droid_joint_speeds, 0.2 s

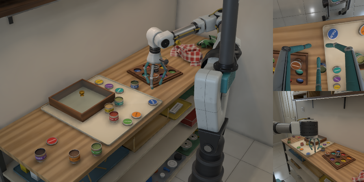R joints 116 77 -122 132 86 -79 11, 441 -356 76, 1 -1 -100, 73 68 0, 61, tips 0 -37 199, 32 18 199, -32 19 199. Torso joints 305. Base. Camera -211 1107 1047, 39 -75 -54, -89 -46 0

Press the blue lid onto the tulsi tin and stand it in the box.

[-0.16, -0.26, -0.09, 0.37, -0.24, 0.20, 0.83, 0.65, 0.000, 0.000, 0.000, 0.000, 0.000, 0.000, 0.000, 0.000, 0.000, -0.001, 0.000, 0.000, 0.00]
